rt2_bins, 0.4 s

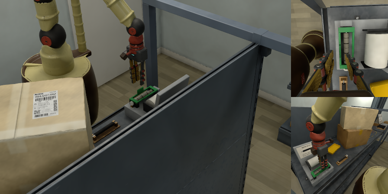R 414 211 170, -1 0 -100, 100 6 -1, 31. Camera 1644 -802 1236, -61 52 -59, 67 74 -5

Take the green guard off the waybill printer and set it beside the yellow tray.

0 130 132 98 127 129 125 255
